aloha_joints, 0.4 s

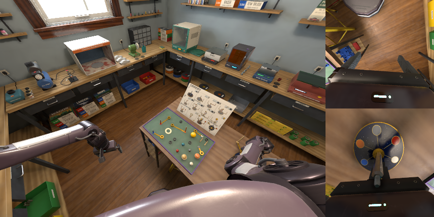R joints 14 19 72 49 24 -70 -75, 235 -660 37, 0 1 -100, 34 94 0, 9. L joints 76 42 -113 87 -57 -9 134, 458 234 139, 0 0 -100, 0 100 0, 110. Torso joints 926. Base. Camera 131 -22 855, 64 -17 -75, -26 -97 0
[1.323, 0.736, -1.976, 1.520, -0.987, -0.158, 2.346, 1.00, 0.252, 0.336, 1.256, 0.857, 0.412, -1.229, -1.315, 0.08, 0.926, 0.000, 0.000, 0.000]

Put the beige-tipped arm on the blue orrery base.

[1.323, 0.735, -1.976, 1.519, -0.987, -0.157, 2.346, 1.00, 0.260, 0.353, 1.268, 0.803, 0.392, -1.189, -1.304, 0.00, 0.926, 0.000, 0.000, 0.000]
